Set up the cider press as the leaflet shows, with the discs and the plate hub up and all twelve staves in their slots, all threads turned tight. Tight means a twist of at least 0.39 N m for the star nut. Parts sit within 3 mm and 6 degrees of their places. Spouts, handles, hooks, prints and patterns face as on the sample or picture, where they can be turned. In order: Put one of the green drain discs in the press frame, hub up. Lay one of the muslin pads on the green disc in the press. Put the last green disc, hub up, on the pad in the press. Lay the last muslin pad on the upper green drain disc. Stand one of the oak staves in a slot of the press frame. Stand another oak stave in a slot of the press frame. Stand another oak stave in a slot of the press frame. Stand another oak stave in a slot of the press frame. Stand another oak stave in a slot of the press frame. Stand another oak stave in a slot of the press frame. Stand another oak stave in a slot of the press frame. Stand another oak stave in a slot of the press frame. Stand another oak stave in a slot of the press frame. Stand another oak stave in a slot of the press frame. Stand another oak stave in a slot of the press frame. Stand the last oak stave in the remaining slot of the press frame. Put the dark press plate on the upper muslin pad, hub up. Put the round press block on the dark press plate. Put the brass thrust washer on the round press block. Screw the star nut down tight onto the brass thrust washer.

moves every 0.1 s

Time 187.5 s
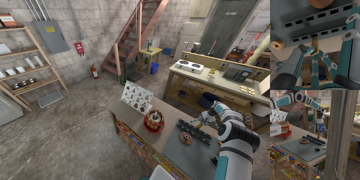C541 R666702362500600500531500595010t500487648i613464630m508511648r493510648l389464631e608599288

R500484498t500503498m498496498r502497498
R500476499t500508495i498501502m496494495r504494495l501500501
R498471499t500513493i495502505m494492494r505493494l504501504
R492466498500499500500i493502506m494492494l507502506
R483462498500496500500i493502506r505493495l507503506
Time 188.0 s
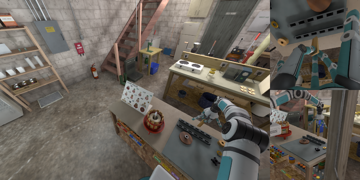C541 R663687362500600500530500595007t500488647i607465634m507510646r494509647l393465635e605590286

R468461498500492500500i494502505l506502505
R455463497500490500500i494502505l505502504
R448466497500488501500m495492495l504501503
R445470497500487501500
R443474497500487500500
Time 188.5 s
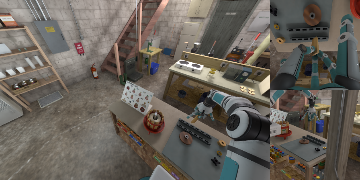C541 R638670361501600501509499600007t500488647i601467639m507509646r494509646l399467640e592568281

R442476497499487500500
R442478497499487501500
R442479496500486501500
R441480496500486501500
R440481497500486501500
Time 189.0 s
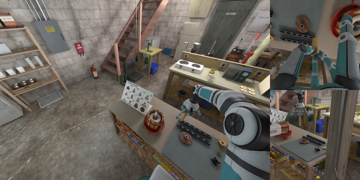C541 R606659361501600500484500599007t500488647i601467639m507509646r494509646l400467640e576553274

R440483497500486501500
R440485497499486500500
R439488497499486500500
R440492497500486501500i499500501m496492496r505492495
R446499496500487501500
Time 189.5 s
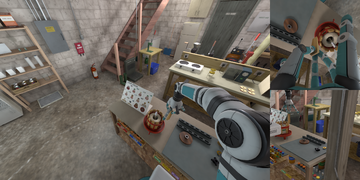C541 R573653360501600500458500591007t500488647i601467640m507509647r494509646l400467640e562547268

R455506497500490501500
R470514498500493501500
R484519498500496501500
R493517498
R498510498
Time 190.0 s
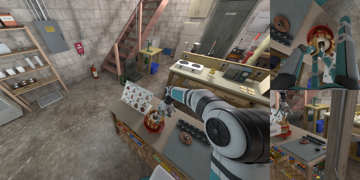C541 R561661360500600500450500587007t500488647i598468641m507509647r494509646l400467640e558548270

R500504498
hold
hold
hold
R500501498
R500505498
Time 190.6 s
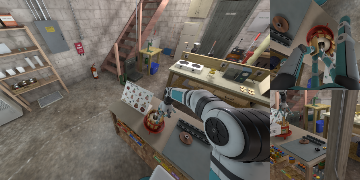C541 R561662359500600500450500587007t500488647i598468641m507509647r494509646l400467640e558548271

R499507498
R500509498
R500516498t500512493m497491495
R500524499
R500529500
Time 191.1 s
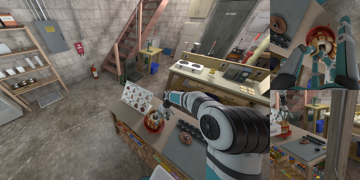C541 R561672360500600500450500587007t500488646i598468641m508509647r494509646l400467640e558551275

R501532500
R501532499
R500529499
R500522498
R500515498
